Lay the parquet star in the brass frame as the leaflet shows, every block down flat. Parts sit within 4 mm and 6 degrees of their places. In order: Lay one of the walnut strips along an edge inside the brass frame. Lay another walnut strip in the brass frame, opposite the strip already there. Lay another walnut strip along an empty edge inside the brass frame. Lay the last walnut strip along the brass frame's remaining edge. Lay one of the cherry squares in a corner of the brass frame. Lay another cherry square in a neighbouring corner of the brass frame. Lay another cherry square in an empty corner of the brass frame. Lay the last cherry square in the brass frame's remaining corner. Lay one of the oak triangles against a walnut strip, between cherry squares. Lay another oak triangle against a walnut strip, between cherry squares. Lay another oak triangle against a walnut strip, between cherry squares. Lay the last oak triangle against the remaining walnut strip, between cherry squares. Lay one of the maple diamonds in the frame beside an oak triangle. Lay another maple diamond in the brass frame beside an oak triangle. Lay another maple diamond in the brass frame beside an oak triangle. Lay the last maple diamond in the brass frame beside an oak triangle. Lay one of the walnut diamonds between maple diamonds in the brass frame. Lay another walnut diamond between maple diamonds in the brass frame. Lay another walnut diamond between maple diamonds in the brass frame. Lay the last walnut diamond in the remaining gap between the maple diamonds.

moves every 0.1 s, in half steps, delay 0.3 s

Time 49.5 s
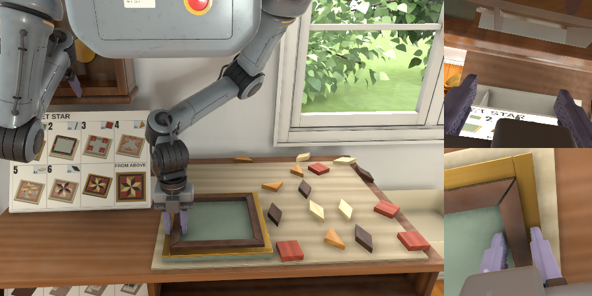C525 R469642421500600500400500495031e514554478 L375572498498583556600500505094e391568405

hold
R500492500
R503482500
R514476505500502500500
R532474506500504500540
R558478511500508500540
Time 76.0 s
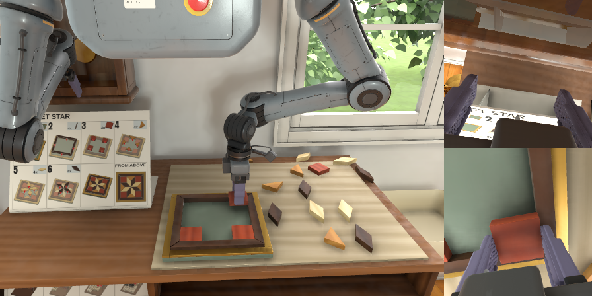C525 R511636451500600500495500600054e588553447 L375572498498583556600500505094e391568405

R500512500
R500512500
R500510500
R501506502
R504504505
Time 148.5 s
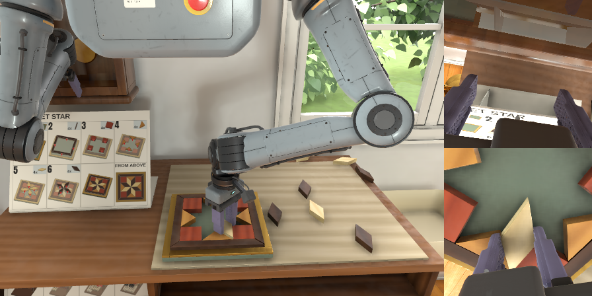C525 R500640422500600500568500574038e572554391 L375572498498583556600500505094e391568405

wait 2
R500490500
R502482499
R511482504
R526484511500502500509
R550486520500506500500
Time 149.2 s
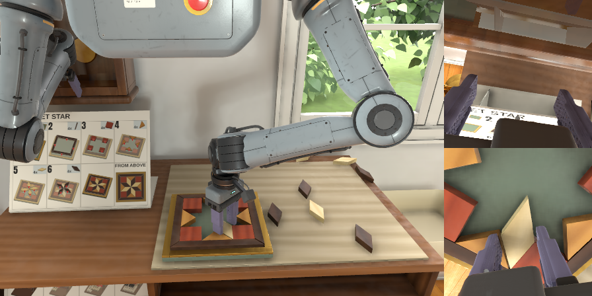C525 R500639422500600500568500574044e572554391 L375572498498583556600500505094e391568405

R569490525500508500500
R577494529500510500500
R581498531500510500500
R583498533500508500500
R584498532500508500500
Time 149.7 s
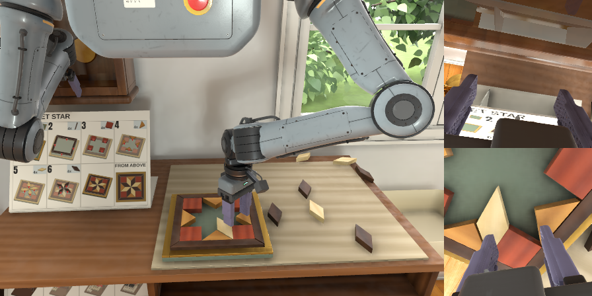C525 R510635426500600500570500571053e581547390 L375572498498583556600500505094e391568405

R588500534500510500500
R597502535500510500500
R602500536500510500500
R605500536500512500500
R601504537500512500500
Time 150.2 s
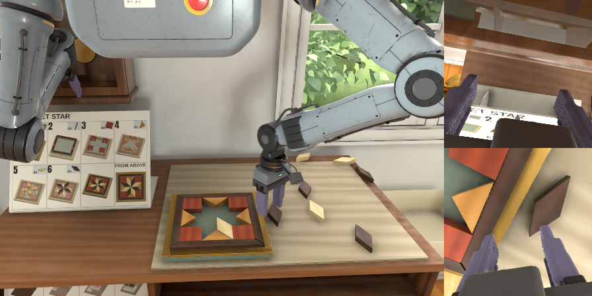C525 R534635435500600500577500564053e581532374 L375572498498583556600500505094e391568405

R588512534500510500500
R572518528499508498500
R549522518
R528520511500502500500
R512512506500502500500
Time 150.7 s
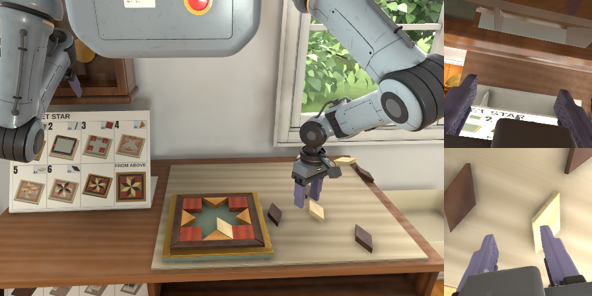C525 R561636444499600501583500555053e576536373 L375572498498583556600500505094e391568405

R504504502
hold
hold
hold
R498510501
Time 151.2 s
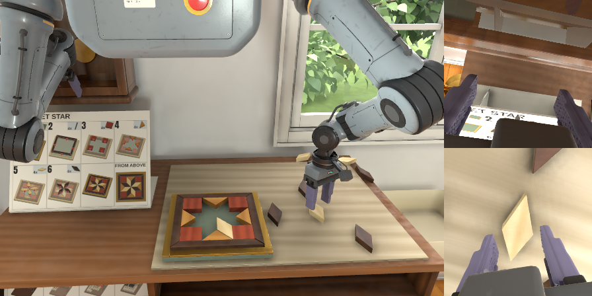C525 R568640447500600500585500553053e578539377 L375572498498583556600500505094e391568405

R497520500
R497522500
R500520500
R501514502
hold
hold
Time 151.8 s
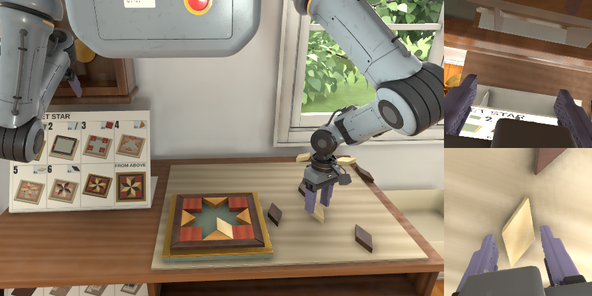C525 R568643447500600500585500553053e577540378 L375572498498583556600500505094e391568405

R499500498500500500477
hold
R500500500
hold
hold
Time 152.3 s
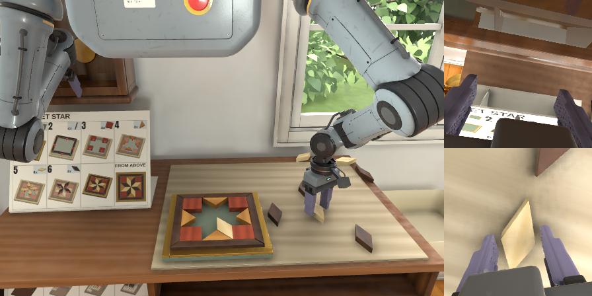C525 R568645447500600500585500553053e577540378 L375572498498583556600500505094e391568405

hold
hold
hold
R500476500
R497452500500500500490
R487454500500498500500
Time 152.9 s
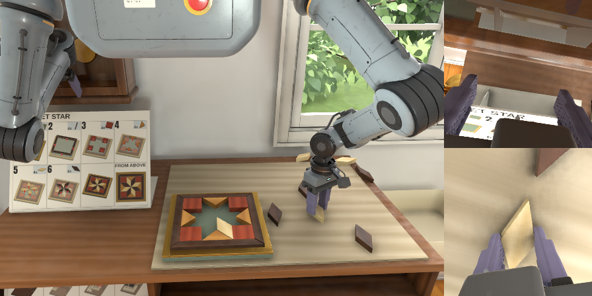C525 R568645448500600500585500553038e577540378 L375572498498583556600500505094e391568405

R472468499500496500500
R444476499500494500500
R422484496500492500500
R402492496500490500500
R388498497500490500500
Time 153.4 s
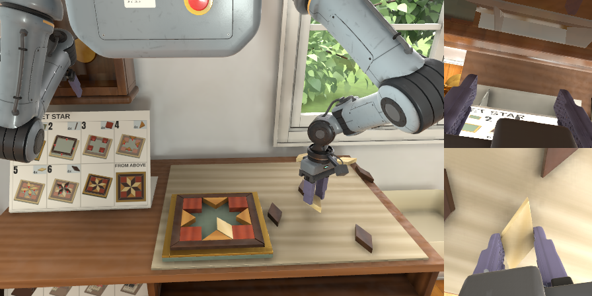C525 R563635448500600500584500555038e577538376 L375572498498583556600500505094e391568405

R380500501500488500500
R380498501501488502500
R385498497501488502500
R386500496501490502500
R384502495500490503500
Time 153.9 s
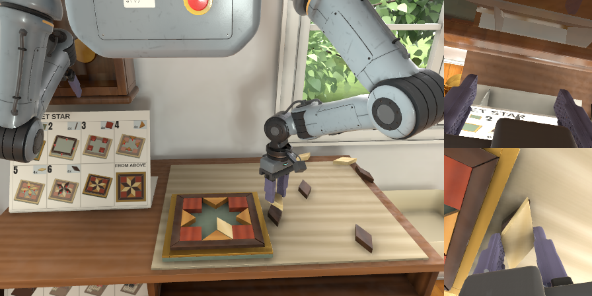C525 R533634447500600500578500563038e574541377 L375572498498583556600500505094e391568405

R382502494498488501500
R391502492498488501500
R409504496500490500500
R432504494498494501500
R456504495498496501500
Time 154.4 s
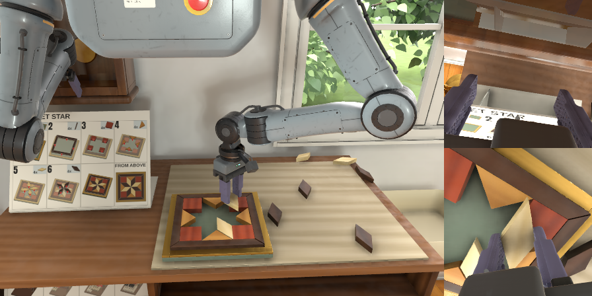C525 R502634446501600500571499571038e582554406 L375572498497583556600500505094e391568405

R478508497
R493510500
R501506502
hold
hold
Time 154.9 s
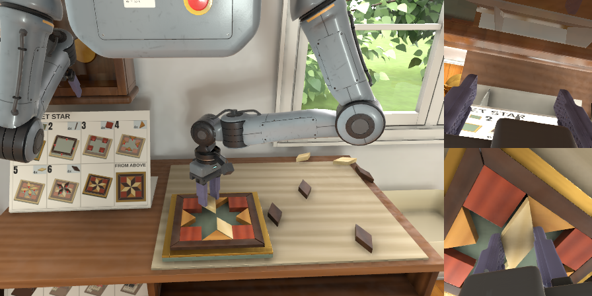C525 R489636445500600500567500574038e573562417 L375572498498583556600500505094e391568405

hold
R499502498
R498506497
R499510498
R500512500
R500512500
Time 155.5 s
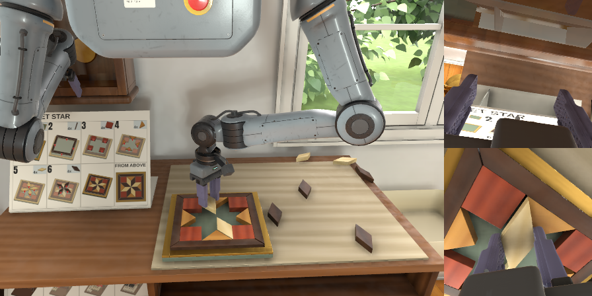C525 R489636445500600500567500574038e573562417 L375572498498583556600500505094e391568405

R500512500
hold
R500504503
hold
hold
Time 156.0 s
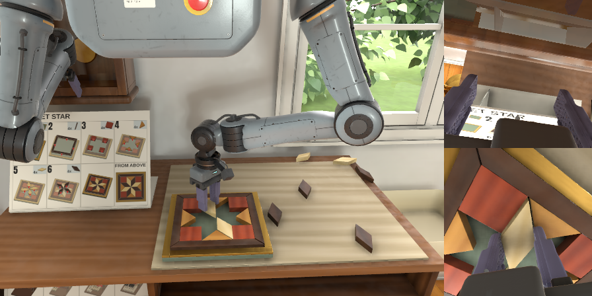C525 R489639445500600500567500574038e573563417 L375572498498583556600500505094e391568405

hold
R500500500500500500510
R500500500500500500506
hold
hold
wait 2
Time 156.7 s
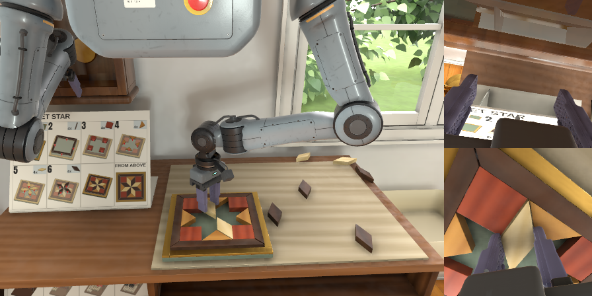C525 R489640445500600500567500574038e572563417 L375572498498583556600500505094e391568405

hold
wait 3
R500490500
R501482502
R513482508500498500500
R528484517500496500509
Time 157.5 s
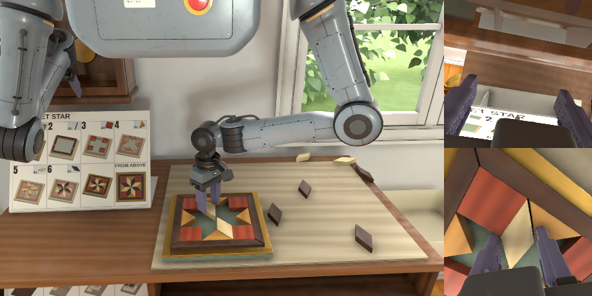C525 R489640445500600500567500574044e572563417 L375572498498583556600500505094e391568405

R549486531500494500500
R568490546500492500500
R585494556502490499500
R594498562502488499500
R600500570502488499500
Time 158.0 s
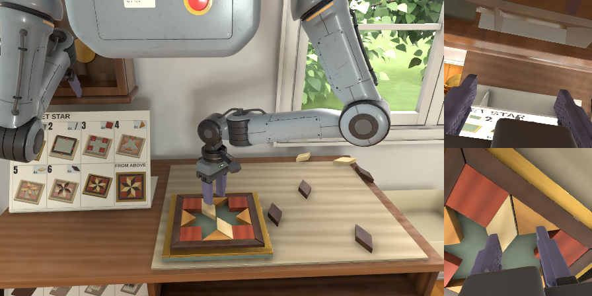C525 R495635449500600500565500576044e574560410 L375572498498583556600500505094e391568405

R605500569502488499500e371506432
R608500569502488499500e358520472
R606500567500488497500e373532524
R607498575500488497500e397538563
R604498574502488499500e424538588
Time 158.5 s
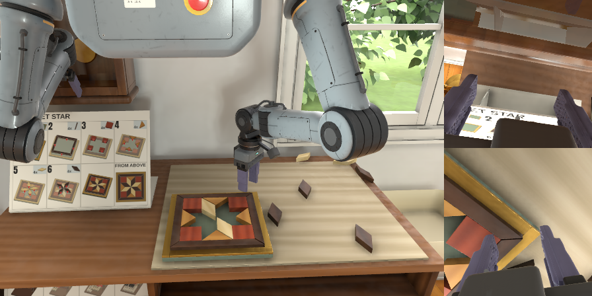C525 R522635467500600500556500583053e553558385 L375572498498583556600500505094e391568405

R602500571500486500500
R603498573500486500500
R602498576502488499500
R602498576500488497500
R604498574500488497500
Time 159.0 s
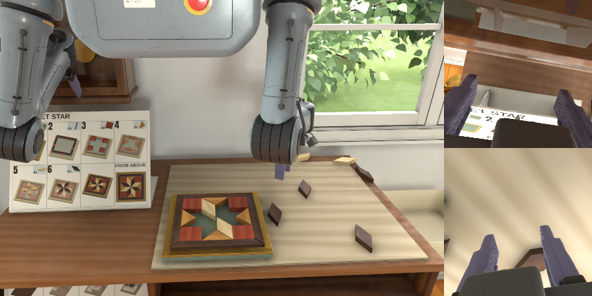C525 R551635485499600500546500589053e525568403 L375571498498583556600500505094e391568405

R603496573502488499500
R604498571500488500500
R604498571500486500500
R604498571502486499500
R602500568502488499500
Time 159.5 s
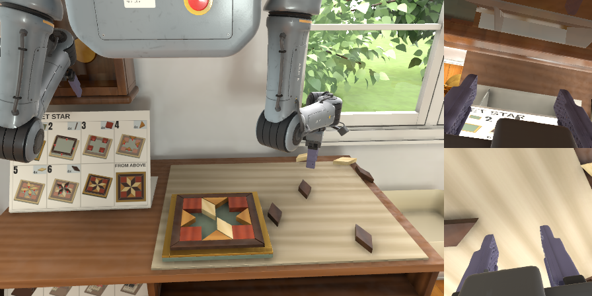C525 R577635502500600500536500593053e535573431 L375572498498583556600500505094e391568405

R591508561502490499500
R578516554502490499500
R555522539502492499500
R534522525
R516516511
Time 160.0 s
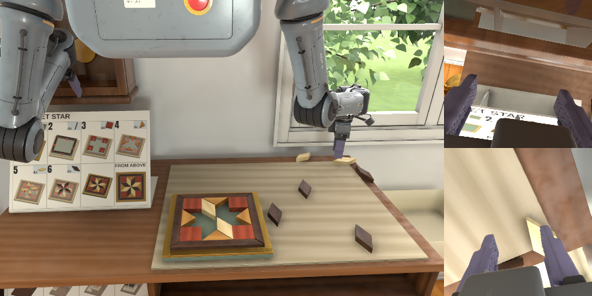C525 R605635522500600500524500597053e562565452 L375572498498583556600500505094e391568405

hold
hold
hold
hold
hold
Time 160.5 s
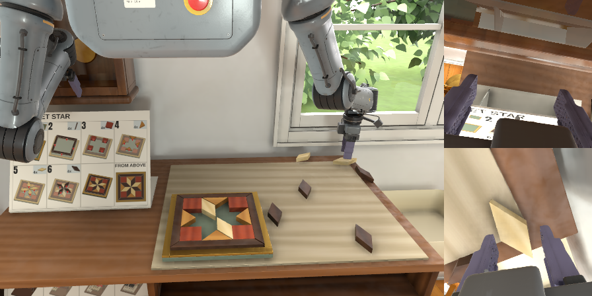C525 R617640529500600500520500598053e572558459 L375572498498583556600500505094e391568405

R497502500
hold
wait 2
R500504497500498500500
R500508493
R500510493
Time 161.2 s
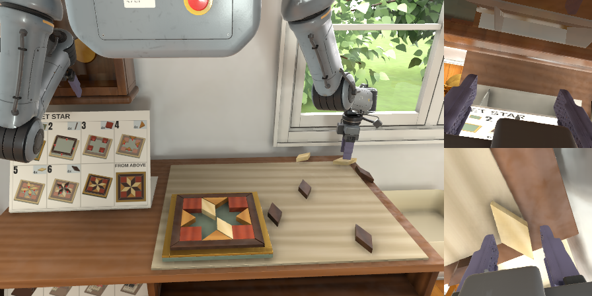C525 R617640529500600501520499598053e572559458 L375572498498583556600500505094e391568405

R500512497498500501500
R500514500
R501514502
R502512499
R500506500
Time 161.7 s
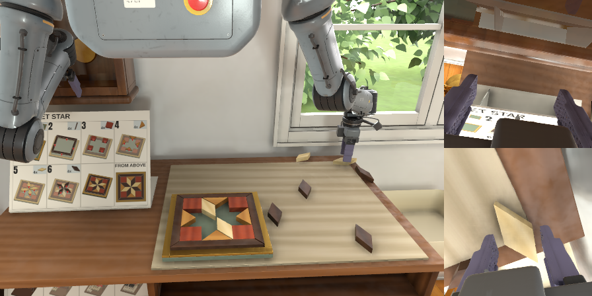C525 R616643528500600500519500598053e572559458 L375572498498583556600500505094e391568405

R500502500
hold
R499500498500500500477
hold
R500500500
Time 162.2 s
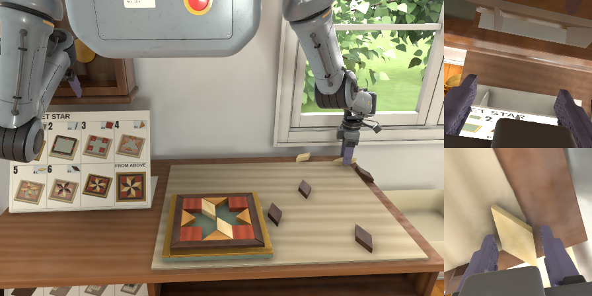C525 R617645528500600500519500598053e573558459 L375572498498583556600500505094e391568405

hold
hold
hold
hold
hold
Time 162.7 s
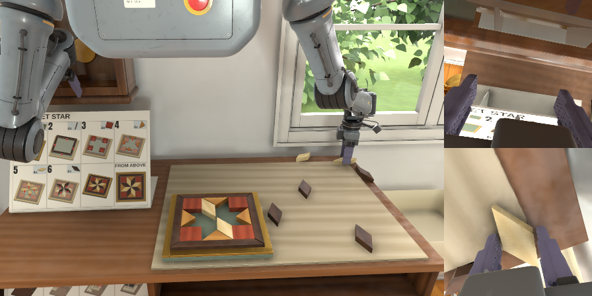C525 R617645528500600500519500598038e573558459 L375572498498583556600500505094e391568405

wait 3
Re513494500
Re525484503
Re529480505
Re529478505
R498500501e529478508
Re527476509
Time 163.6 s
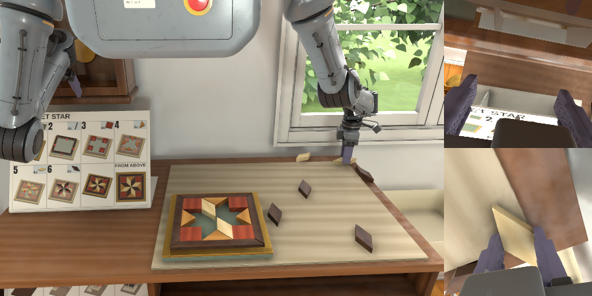C525 R617645528500600500519500598038e576556459 L375572498498583556600500505094e391568405

Re524476512
Re521476511
Re521476511
Re520476513
Re517478512
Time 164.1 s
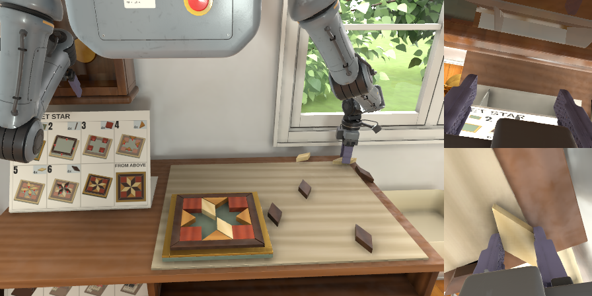C525 R617645528500600500519500598038e583550462 L375572498498583556600500505094e391568405

Re514478515
Re512478513
Re510480513
Re510480513
Re510480513
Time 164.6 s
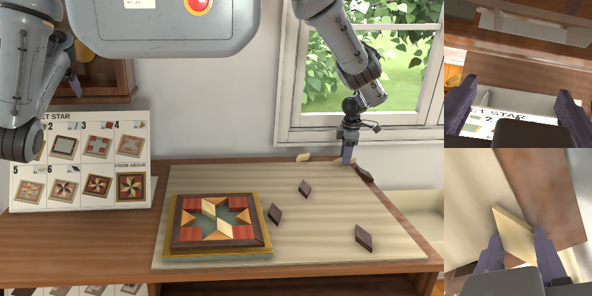C525 R617645528500600500519500598038e588544465 L375572498498583556600500505094e391568405

R500492500
R500470500e522484486
R495456496e532482473
R486458488
R468468474500498500500
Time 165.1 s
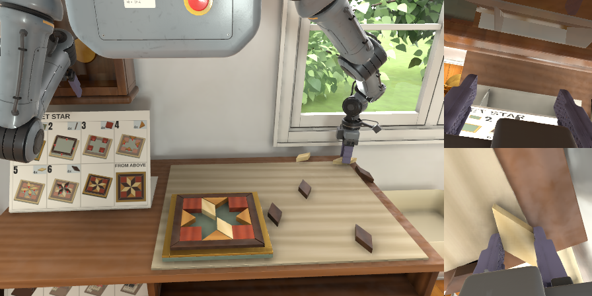C525 R617644528500600500519500598038e591539468 L375572498498583556600500505094e391568405

R447476457500496500500
R428484442498494501500
R414492430498494501500
R405498424501494502500
R400500420501494502500
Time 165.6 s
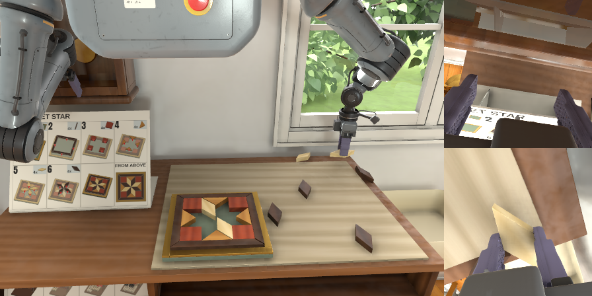C525 R610635522501600500518500598038e600537455 L375572498498583556600500505094e391568405

R400502420498494501500
R401500422498494501500
R401500422498494501500e494512452
R402502421500494500500e487520452
R401502419500492500500e486518458
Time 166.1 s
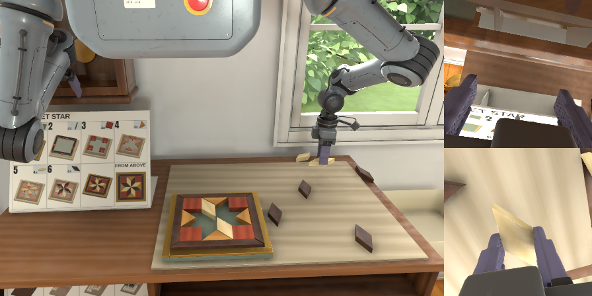C525 R586633503501600500513500599038e605536436 L375572498498583556600500505094e391568405

R402500421500492500500e483520465
R402500424501494502500
R401502422500494503500
R401500419498494501500
R400500420500494500500
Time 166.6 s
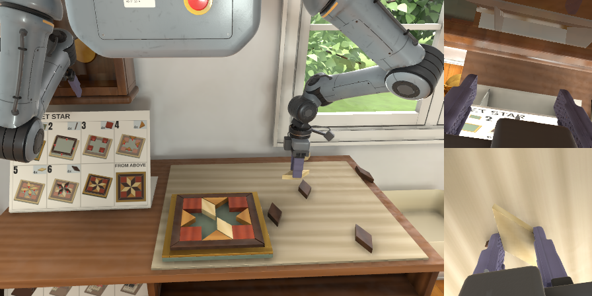C525 R556633479501600500505500600038e602540425 L375572498498583556600500505094e391568405

R401500422500494500500
R402500421500494500500
R406502426500494500500
R415504434500494500500
R433504448501496502500
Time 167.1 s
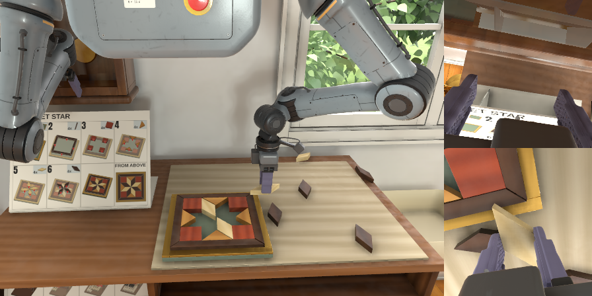C525 R531633459500600500500500600038e593548415 L375572498498583556600500505094e391568405

R455504464500496503500
R476506478
R489510488
R499510498
hold
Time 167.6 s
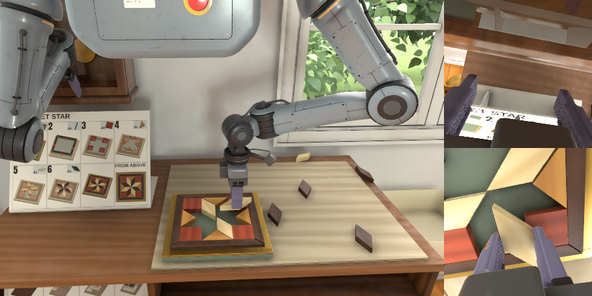C525 R509634441500600500495500600038e590552421 L375571498498583556600500505094e391568405

hold
hold
hold
R499500498500500497500
R496502498
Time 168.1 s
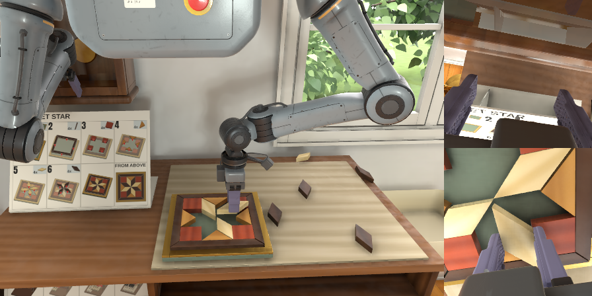C525 R506636439499600500495500600038e589553424 L375572498498583556600500505094e391568405

R496504498
R499506498
R500508500500502500500
R500512503
R500514500
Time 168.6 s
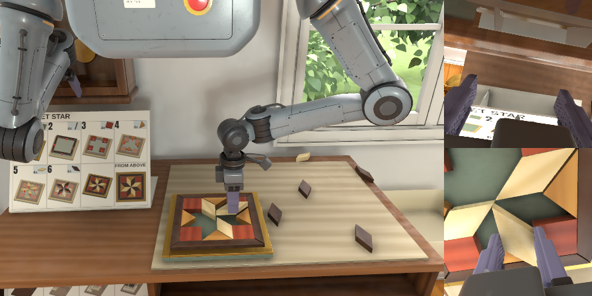C525 R506636439501600500495500600038e589554424 L375572498498583556600500505094e391568405

R500512500
R503508500
hold
hold
R500500500
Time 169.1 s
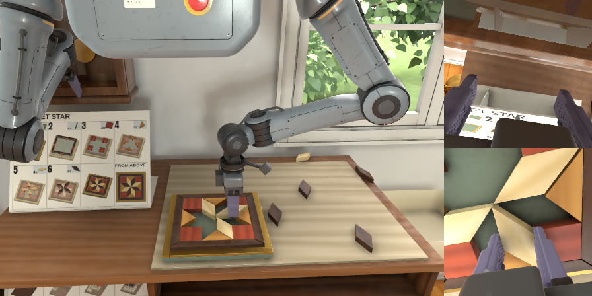C525 R506640439501600500496500600038e588554427 L375572498498583556600500505094e391568405

hold
hold
R500500500500500500510
R500500500500500500506
hold
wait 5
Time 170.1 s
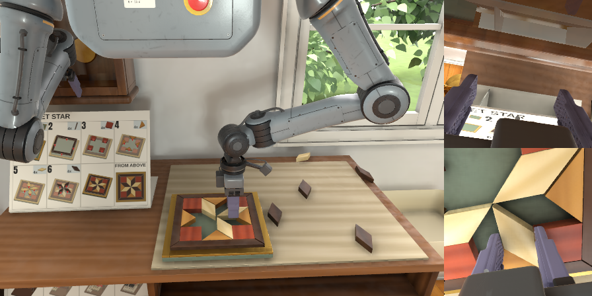C525 R506640439501600500496500600044e588554427 L375572498498583556600500505094e391568405

R500492500
R501482502
R508480511500498500500
R519484526500498500509
R532486546500496500500
R547490565502494499500e481506444
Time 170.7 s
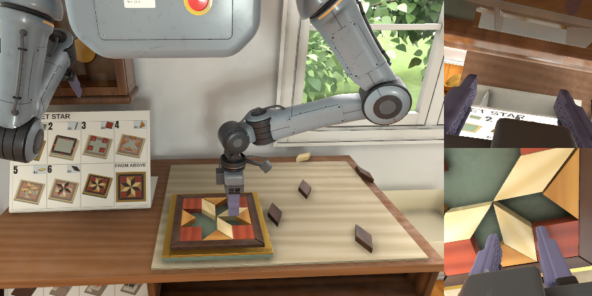C525 R507637439501600500495500600044e589553425 L375572498498583556600500505094e391568405

R560496583502494499500e469514459
R570498595500492500500e464522485
R574500597499492498500
R573500600499492498500e506510561
R570500600500492500500e544482597
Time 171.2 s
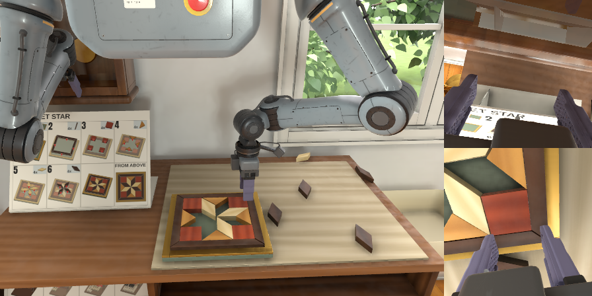C525 R519635456500600500490500600053e585554413 L375571498498583556600500505094e391568405

R573500600502492499500e562458611
R573500600499492498500e556452603
R572500598500492500500e532464576
R571500597500492500500
R570500595500492500500
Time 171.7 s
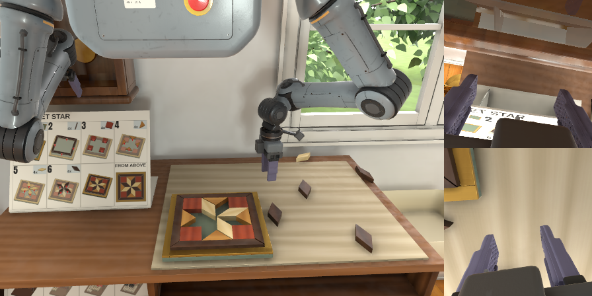C525 R539635484501600500482500598053e590552431 L375572498498583556600500505094e391568405

R569498598500492500500
R570498600500492500500
R570500600502492499500
R570504595502492499500
R561514584500492500500
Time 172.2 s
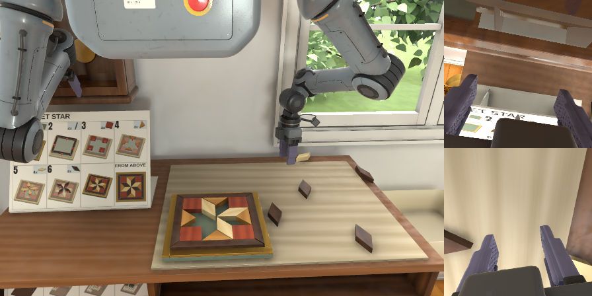C525 R559635511501600499475501597053e594546448 L375572498498583556600500505094e390568405

R550524573501494502500
R536532551502496499500
R523532530
R511520514
hold
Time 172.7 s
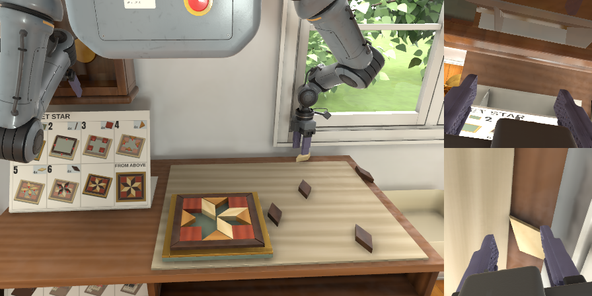C525 R574638533500600500468500595053e589544465 L375572498498583556600500505094e391568405

hold
hold
R502506503501494502500
R506510505501490502500
R508512504501492502500
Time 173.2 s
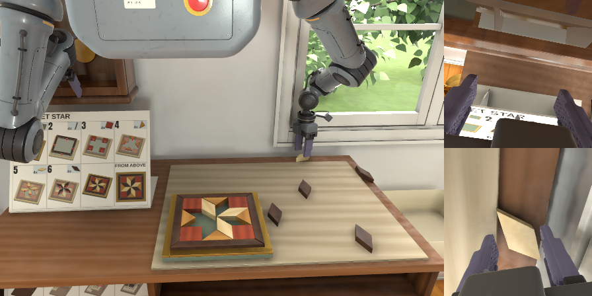C525 R578642537501600500468500595053e585544470 L375572498498583556600500505094e391568405

R506512501498494501500
R502516499
R500516500
R500512500
hold
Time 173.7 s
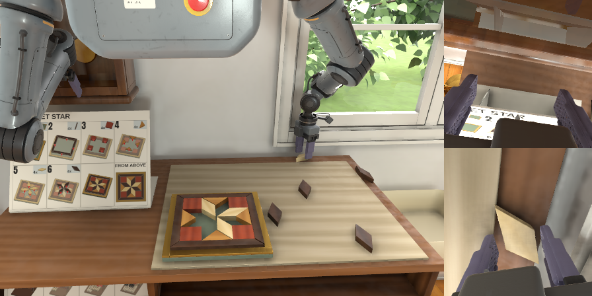C525 R579645538500600500462500592053e584543471 L375572498498583556600500505094e391568405

R498502501
R500502500502500499477
hold
hold
hold
